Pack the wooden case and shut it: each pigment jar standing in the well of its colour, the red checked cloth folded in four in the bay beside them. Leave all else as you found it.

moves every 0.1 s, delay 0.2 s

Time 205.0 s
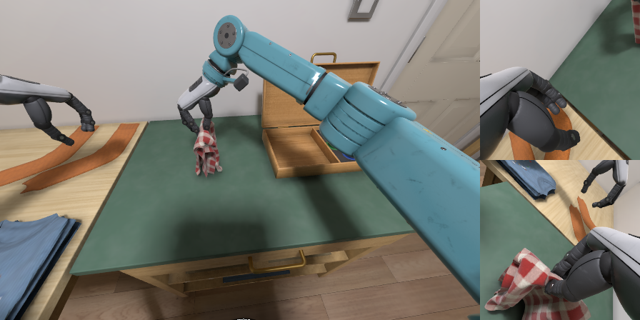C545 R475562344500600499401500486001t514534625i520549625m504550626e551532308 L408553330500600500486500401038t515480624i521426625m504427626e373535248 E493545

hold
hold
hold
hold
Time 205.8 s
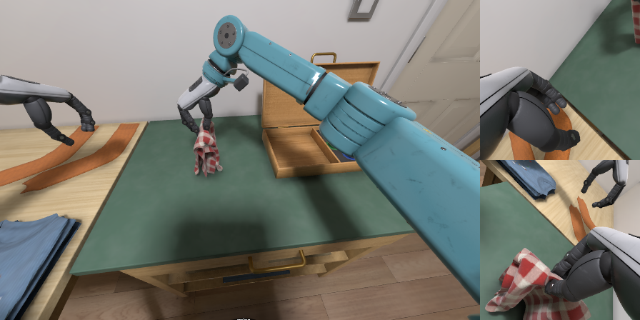C545 R475562344500600499401500486001t514534625i520549625m504550626e551532308 L408553330500600500486500401038t515480624i521426625m504427626e373535248 E493545

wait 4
R511502503
R523504506
R534506509500501500500
R541507510
R545508511500501500500
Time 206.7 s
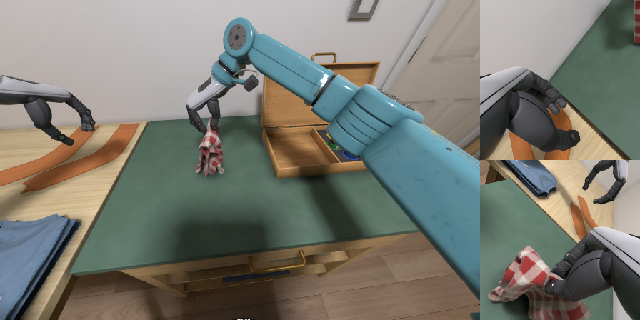C545 R481563346500600499401500486001t514534625i520549625m504550626e555534309 L408553330500600500486500401038t515480624i521426625m504427626e373535248 E493545

R546508511500501500500e535506498
R546509511e533504497
R545508511500501500500e530505496
R544510510e527507495
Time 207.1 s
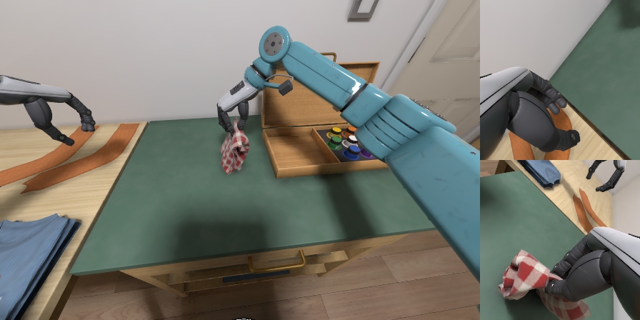C545 R501567351500600500401500488001t514534625i520549625m504550626e570538309 L408553330500600500486500401038t515480624i521426625m504427626e373535248 E493545

R541510508e524506494
R539511506e522506494
R536512506e520507494
R535512505499501501500e520507493
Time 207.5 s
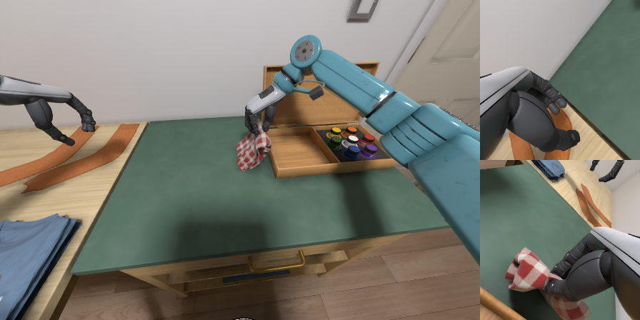C545 R519571355499600500401499488001t514534625i520549625m504550626e582540307 L408554330500600500486501401038t515480624i521426625m504427626e373535248 E493545

R534511504499501502500
R533510503500500503500
R533509504500500504500
R532509504499500505500
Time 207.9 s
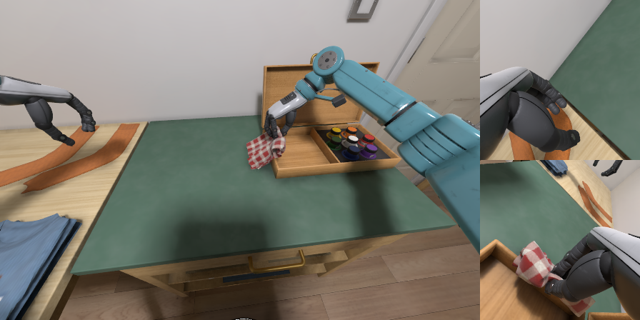C545 R534576357497600499401497489001t514534625i520549625m504550626e591544304 L408553330500600500486501401038t515480624i521426625m504427626e373535248 E493545

R530508503499500506500
R530509503499500505500
R529510503499500505500
R527511503499500505500
